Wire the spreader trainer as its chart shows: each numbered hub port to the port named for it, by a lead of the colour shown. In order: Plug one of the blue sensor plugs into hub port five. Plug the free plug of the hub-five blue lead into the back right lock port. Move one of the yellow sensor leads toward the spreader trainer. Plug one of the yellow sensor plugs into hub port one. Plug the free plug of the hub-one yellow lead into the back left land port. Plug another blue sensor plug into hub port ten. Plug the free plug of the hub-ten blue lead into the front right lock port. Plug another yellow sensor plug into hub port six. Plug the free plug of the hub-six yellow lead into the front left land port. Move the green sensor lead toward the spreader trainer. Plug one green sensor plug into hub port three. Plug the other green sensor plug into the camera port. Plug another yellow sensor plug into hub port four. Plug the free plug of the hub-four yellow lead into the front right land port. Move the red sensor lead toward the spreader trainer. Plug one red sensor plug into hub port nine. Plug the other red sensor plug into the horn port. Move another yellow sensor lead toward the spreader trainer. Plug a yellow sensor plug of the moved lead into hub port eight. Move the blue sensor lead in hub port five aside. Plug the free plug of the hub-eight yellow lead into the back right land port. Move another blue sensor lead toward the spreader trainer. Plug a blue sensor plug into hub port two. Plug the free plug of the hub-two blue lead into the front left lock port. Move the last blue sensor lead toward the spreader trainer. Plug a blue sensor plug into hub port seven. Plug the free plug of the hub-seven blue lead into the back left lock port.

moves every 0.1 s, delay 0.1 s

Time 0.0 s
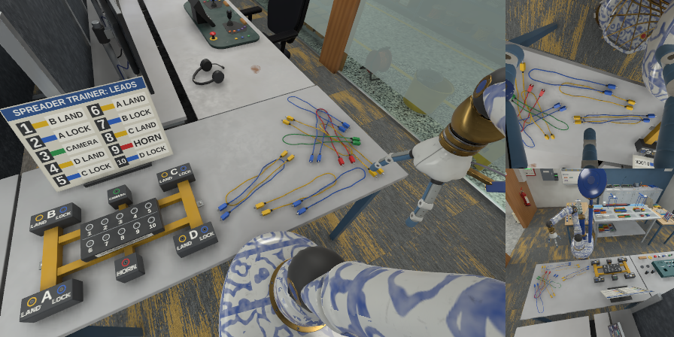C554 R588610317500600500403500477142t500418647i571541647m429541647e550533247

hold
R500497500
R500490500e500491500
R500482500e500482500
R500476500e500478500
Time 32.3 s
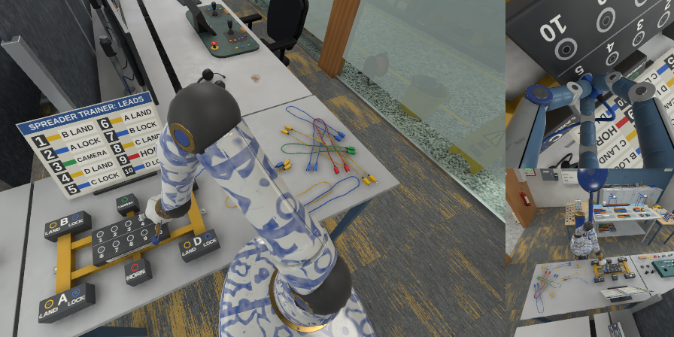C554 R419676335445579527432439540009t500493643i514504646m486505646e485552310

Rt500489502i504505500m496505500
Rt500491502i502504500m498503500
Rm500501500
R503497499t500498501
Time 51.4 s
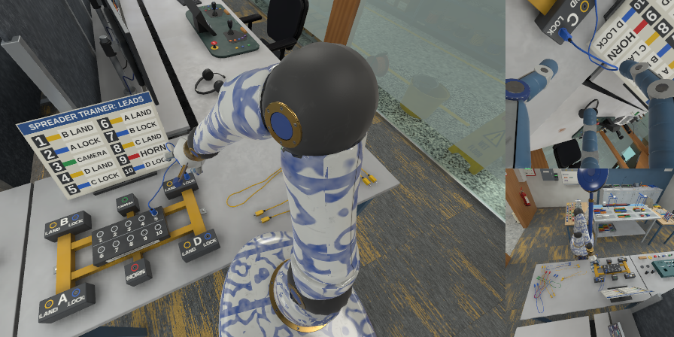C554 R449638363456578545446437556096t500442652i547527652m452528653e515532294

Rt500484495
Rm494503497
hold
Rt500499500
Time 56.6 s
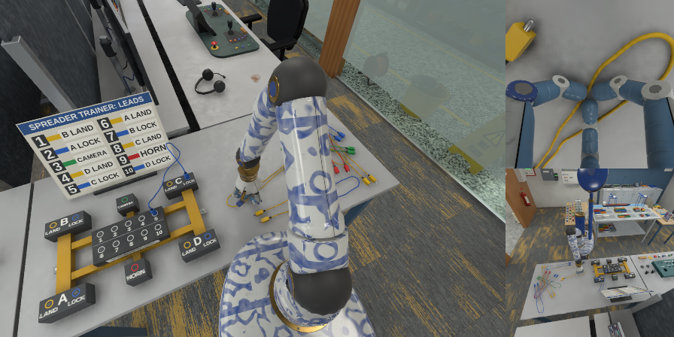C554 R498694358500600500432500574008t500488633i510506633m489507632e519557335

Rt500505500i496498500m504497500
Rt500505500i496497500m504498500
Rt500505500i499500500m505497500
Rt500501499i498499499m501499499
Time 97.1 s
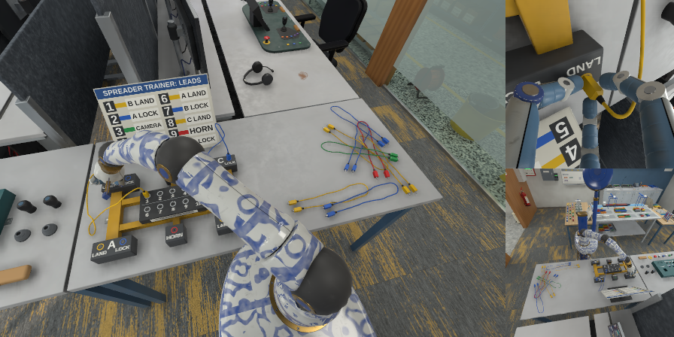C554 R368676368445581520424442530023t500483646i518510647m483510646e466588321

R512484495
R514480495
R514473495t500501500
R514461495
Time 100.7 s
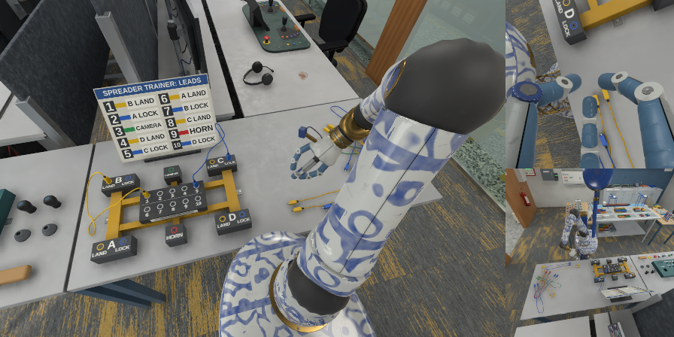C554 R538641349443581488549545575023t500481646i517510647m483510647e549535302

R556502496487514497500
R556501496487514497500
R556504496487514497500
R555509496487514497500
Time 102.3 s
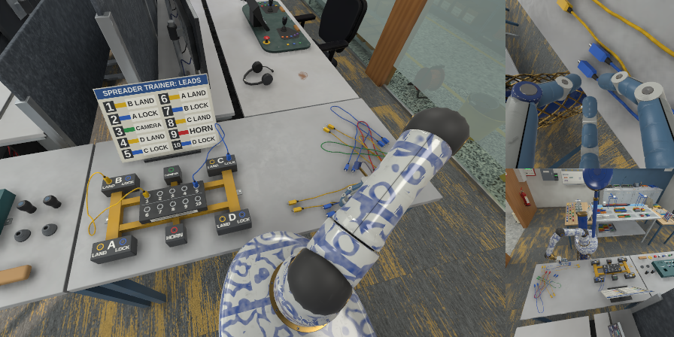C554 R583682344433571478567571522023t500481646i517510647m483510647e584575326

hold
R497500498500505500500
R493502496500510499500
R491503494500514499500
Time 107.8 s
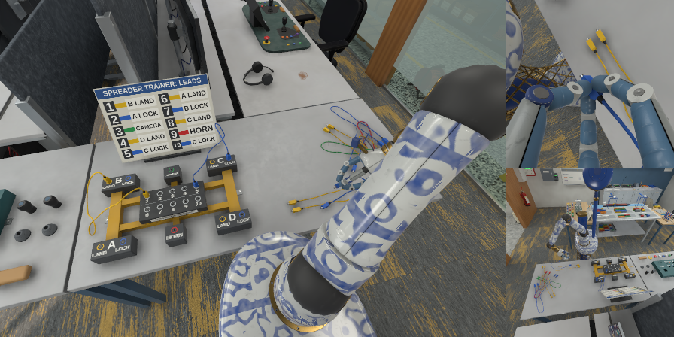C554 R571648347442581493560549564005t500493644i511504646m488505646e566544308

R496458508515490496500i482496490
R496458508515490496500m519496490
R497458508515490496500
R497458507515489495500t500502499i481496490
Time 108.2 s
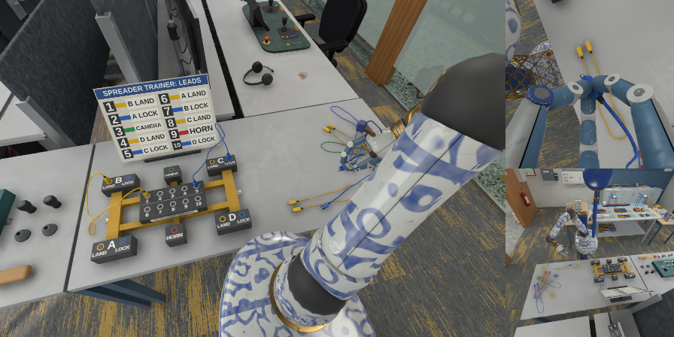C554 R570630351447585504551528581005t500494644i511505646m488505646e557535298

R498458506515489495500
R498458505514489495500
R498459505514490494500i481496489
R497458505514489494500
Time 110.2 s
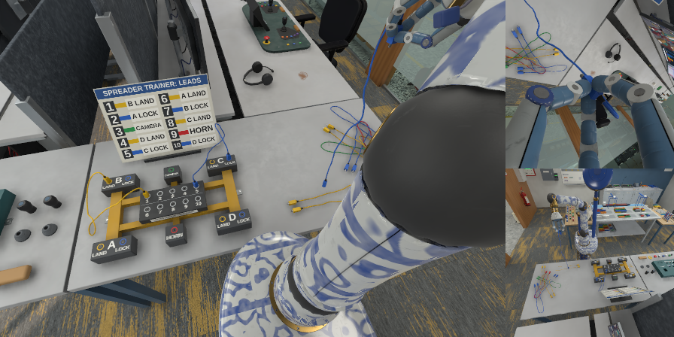C554 R567545360477582553468442575005t500493644i511505646m488505646e531527273

hold
R500500500
hold
hold
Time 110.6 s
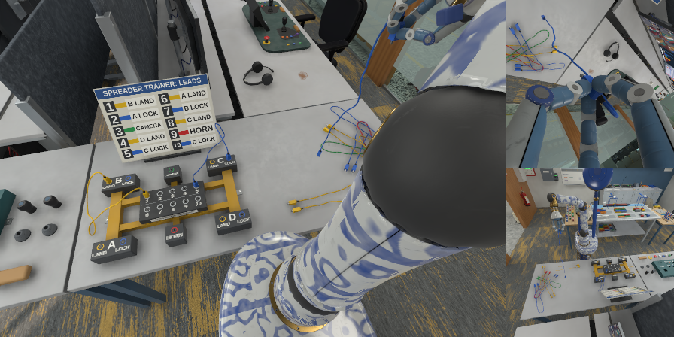C554 R567545360476581554467441574005t500493644i511505646m488505646e531527273

hold
hold
hold
R497503509501496500500
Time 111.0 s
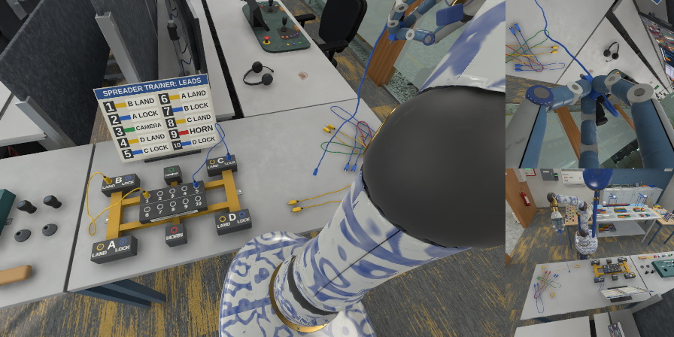C554 R567545360476581554467441574005t500493644i511505646m488505646e531527273

R494508519501491501500
R492512528502486503500
R490514532503483503500
R485518532504482503500
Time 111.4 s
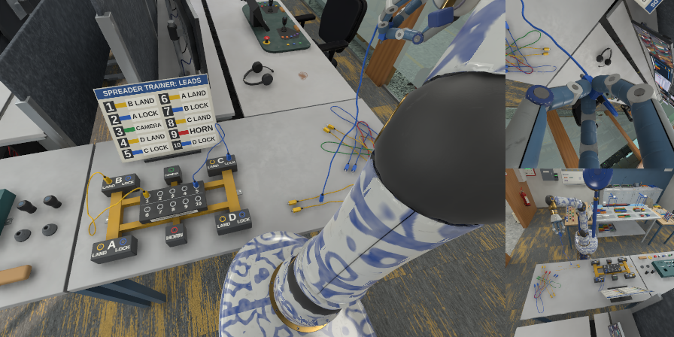C554 R565548368468580551460440569005t500493644i511505646m488505646e536528278

R479523529503482503500
R472528520502483503500
R466532512501484502500
R462534503500487500500
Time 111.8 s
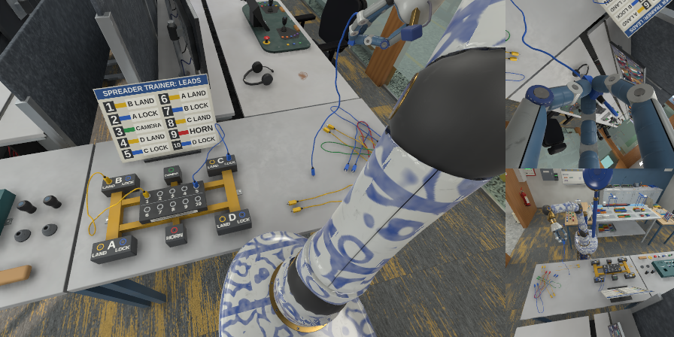C554 R555557379452576543446436554005t500493644i511505646m488505646e542529287

R459534498499488499500
R460533494498490499500
R461533492498490499500
R461533490498490499500
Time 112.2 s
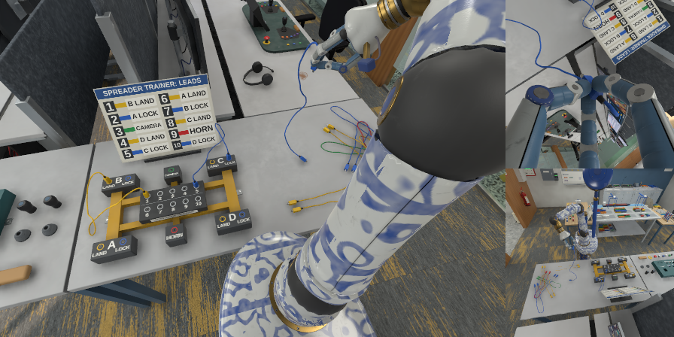C554 R538572379445577533436436544005t500493644i511505646m488505646e538529285

R460532490498491499500
R460532490498491499500
R460533489499491500500
R460532489499491500500
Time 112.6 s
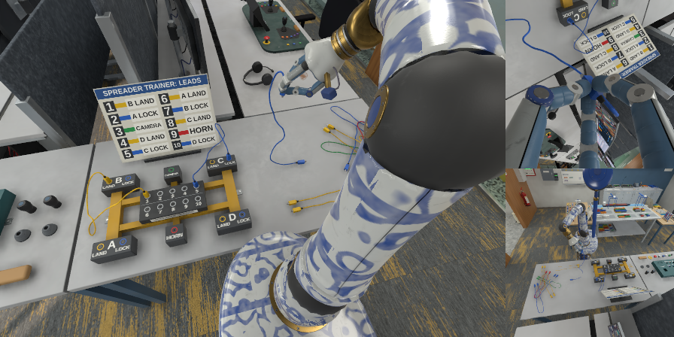C554 R521587375442578523430438536005t500493644i511505646m488505646e535528283

R460531488499491499500
R459531487499491499500
R459531486499491499500
R460530486500491499500
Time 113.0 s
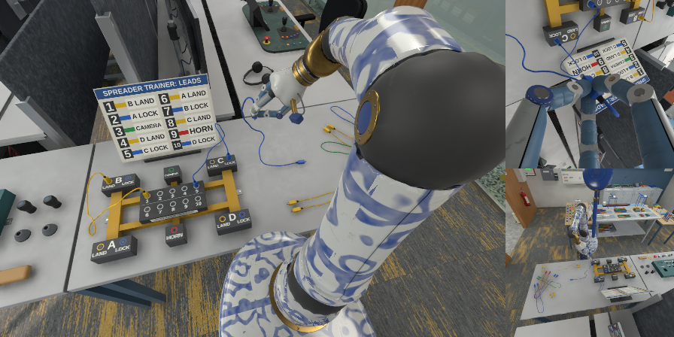C554 R503601370440579514425439527005t500493644i511505646m488505646e533528284

R460530486500491500500
R459530485500491501500
R459529484500491501500e503504515
R460529483501491501500
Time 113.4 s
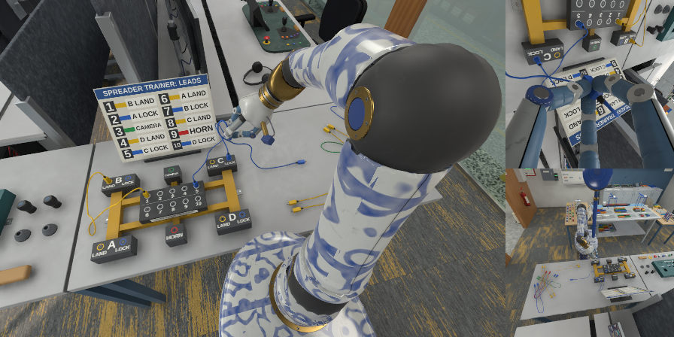C554 R485615363439579505422439516005t500493644i511505646m488505646e532529288

R461529484501492502500
R462530485501492502500
R465531486502493502500
R470532487502495502500
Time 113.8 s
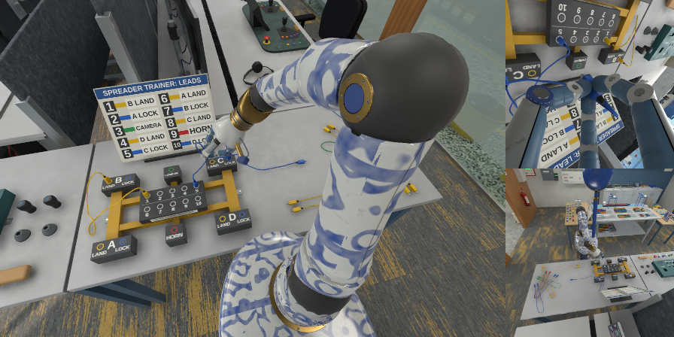C554 R468628356438578497422438505005t500493644i511505646m488505646e533531297

R475533489502496501500
R481535492502497501500
R487535495502498501500
R493534498
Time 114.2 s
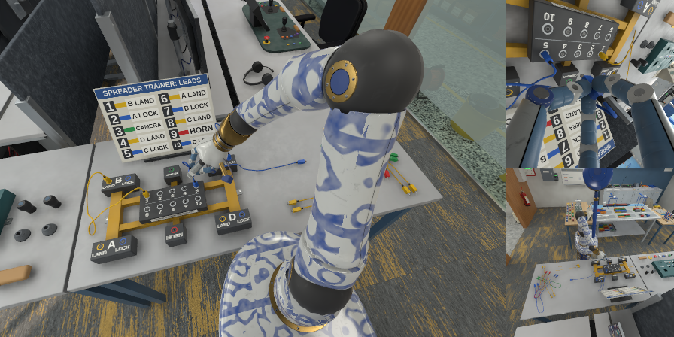C554 R457643351437577495423436498005t500493644i511505646m488505646e533537311

R497534499502500500500
R499534500
R500532501
R501529501
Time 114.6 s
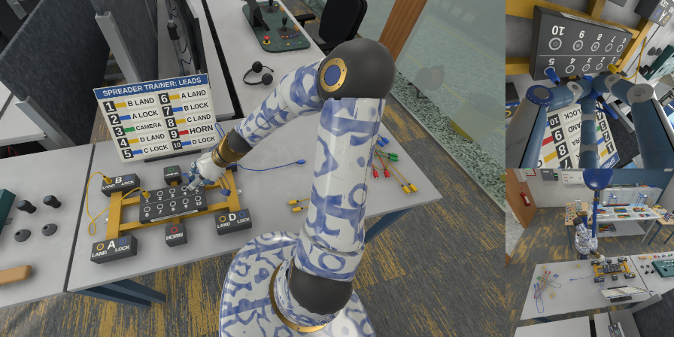C554 R454658350436577495423436495005t500493644i511505646m488505646e536546325

R501525500
R501514500m520496489
R500504500
hold
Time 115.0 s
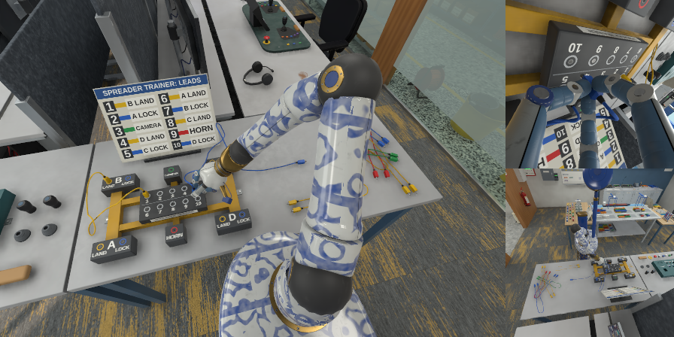C554 R455668350436577495423436495005t500493644i511505646m488505646e540555334

hold
hold
hold
hold
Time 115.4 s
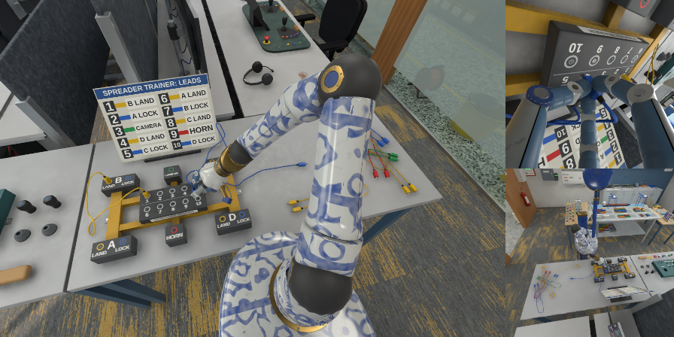C554 R454668350436577496423436495005t500493645i511505646m488505646e540555334

R501505500
R501509499501501499500
R501511499
R501510499
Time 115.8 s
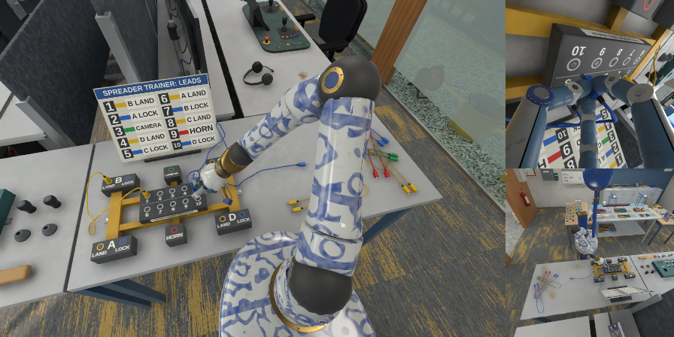C554 R455670350437577496423437496005t500493645i511505646m488505646e541557336

R501509500
R500507500
R500507499
R500507500
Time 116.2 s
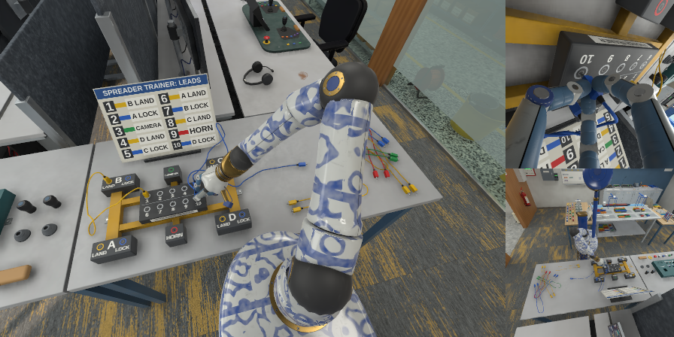C554 R455674350437577497423437496005t500493645i511505646m488505646e543562339

hold
R500503500500500499500
R499502500
Rm520496489
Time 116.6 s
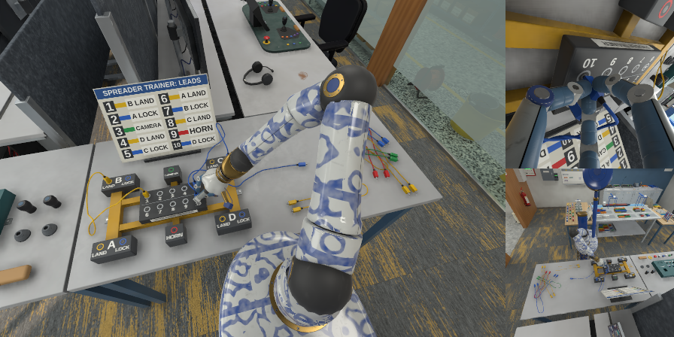C554 R455675350437578497423437496005t500494644i511506646m488505646e543563340

hold
Rt500503499i475492484m526493484
R500504500t500507497i471490480m529491480
R500506500i471490479m530490479
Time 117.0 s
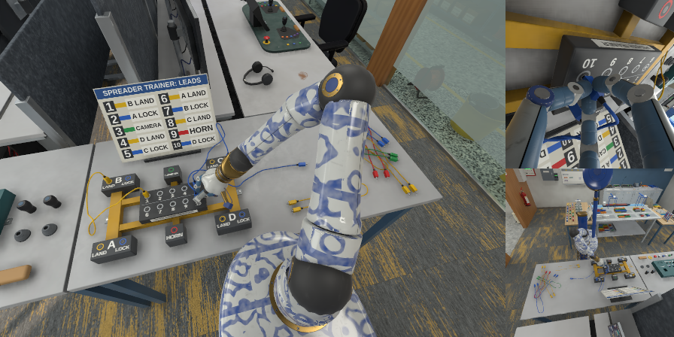C554 R455675350437578497422437496005t500494644i511505646m488505646e543563340

R500507501t500505497i472490480m528491481
R499508501
R499509500t500504498i472490481
R499508500
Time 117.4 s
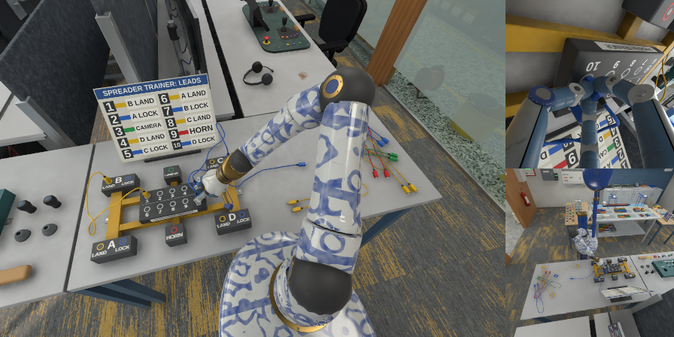C554 R455677350437578497423437496004t500496643i511506646m489506646e544565341

Rt500503499
Rt500510493i477486484m524486484
hold
hold
R498503501
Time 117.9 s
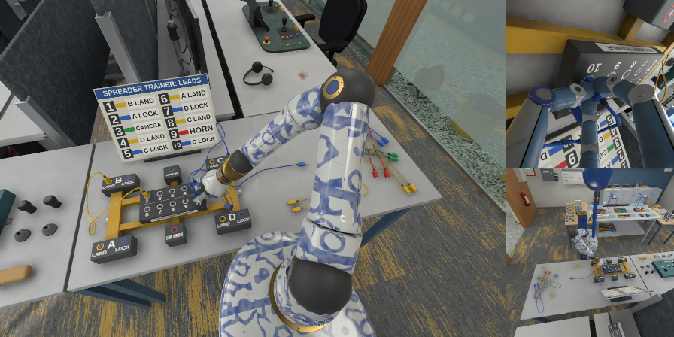C554 R455678350437578497423437495003t500498642i511506646m488506646e544566342

R498500501t500508495i476488484m524488484
R499498501
R499497501
R499497500
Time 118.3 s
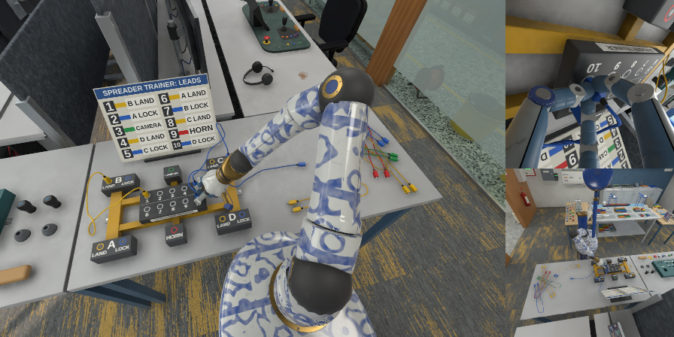C554 R455677350437578497422437496002t500497642i511504646m488504645e543565341

Ri476491484m524491485
hold
hold
Rt500506496i487496493m513496493
Rt500501500i499500500m501500500
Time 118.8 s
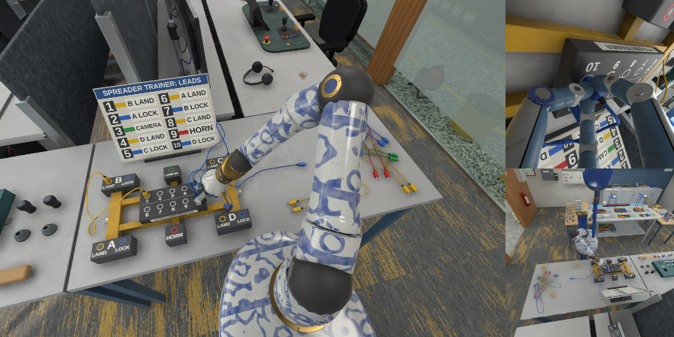C554 R455677350438578497422438496003t500496643i511503646m488503646e543564341

Rt500499500i501500500m499500500
Rt500498500i501501500m499501500
Rt500498499i501501499m499501499
Rt500498499i501502499m498502499
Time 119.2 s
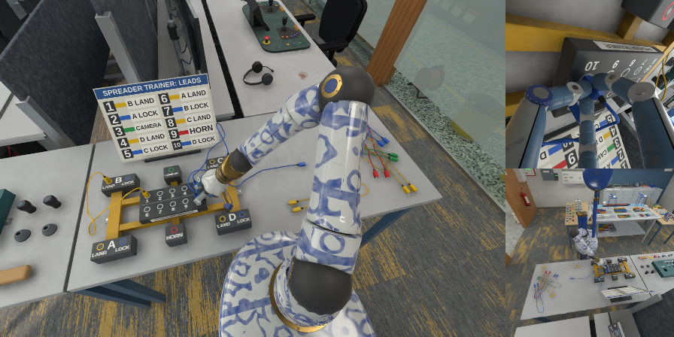C554 R455677350437578497422437496008t500493643i514504646m486504646e543564341

Rt500491502i504505500m495505500
Rt500490503i504505501m496505501
Rt500491503i502504501m498504501
hold
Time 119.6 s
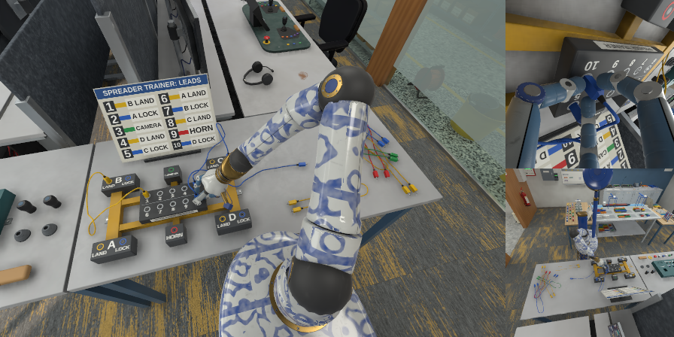C554 R455677350437578497422437496020t500484645i517508646m482508646e543564341

R503496500t500497501
R509491501t500496501
R513485501t500498501
R515482501e499476481
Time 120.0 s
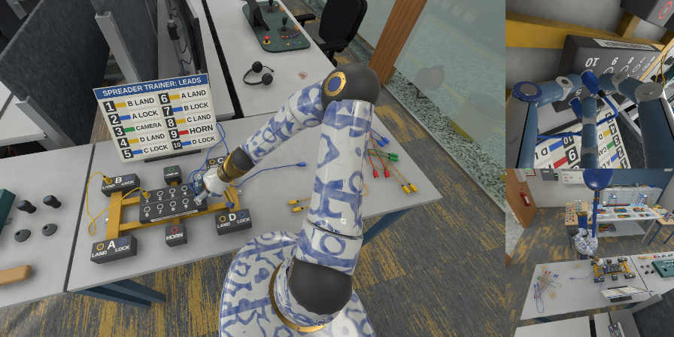C554 R457674350437578497422437496023t500480646i517510647m483509646e544562339

R514475501e495469474
R514463501e491462463
R517456502500499497500e482457451
R521455506500499493500e473458445
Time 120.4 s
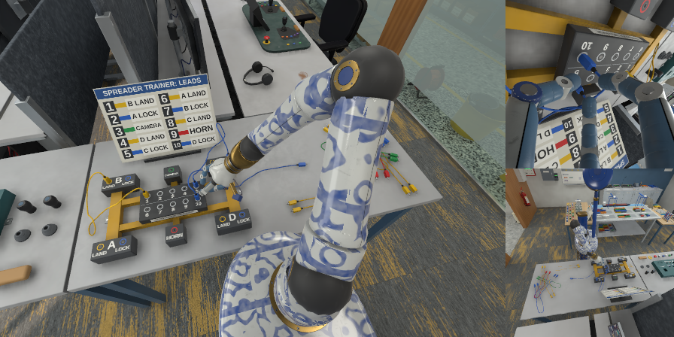C554 R464661351438578497422438496024t500480647i517510647m483509647e542549327

R524460510500499488500e472468449
R526467513501499484500
R528476516501500481500
R528483518501500480500
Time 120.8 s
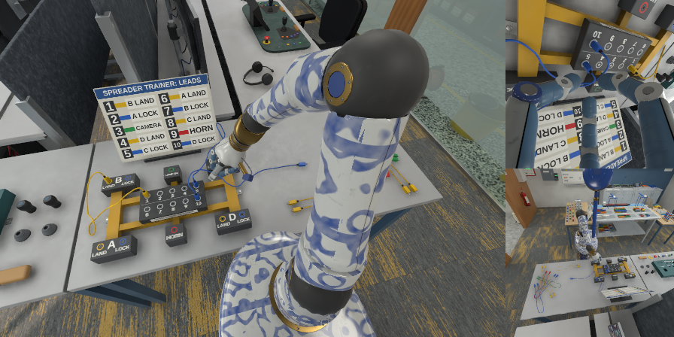C554 R475645355453588498412453494024t500480647i517510647m483509647e532534306

R528488519501499481500
R529492519501499481500
R529495519502500480500
R530497520502500480500
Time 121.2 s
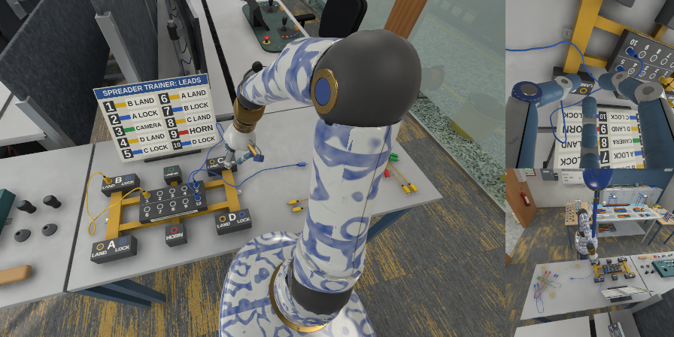C554 R488640363479598499402479493024t500480647i517510647m483510647e528533302

R530499521501500480500
R530501521501500480500
R530502521502500480500
R530502521502499480500
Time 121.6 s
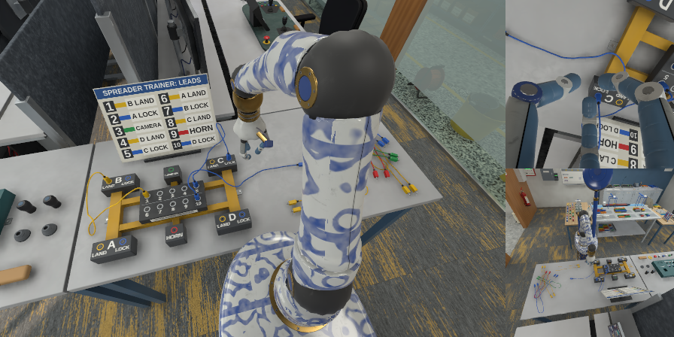C554 R502640371507600501400507493024t500480647i517510647m483510647e525535306

R530503522502499480500
R530503522502500480500
R531504522502500480500
R531505521502499481500
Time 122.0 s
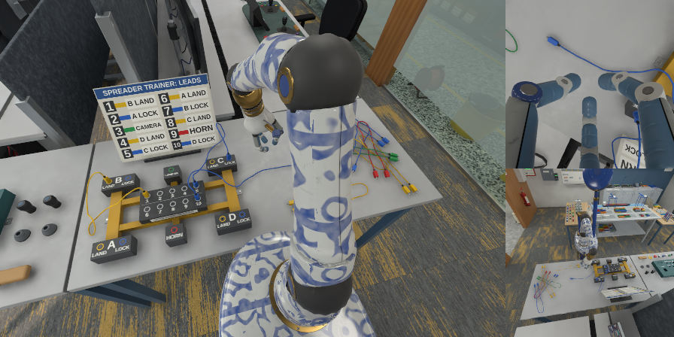C554 R516640380534594503406535493024t500480647i517510647m483510647e520539313

R531510521502499481500
R532515521502500480500
R530524520502499481500
R529535518501499483500
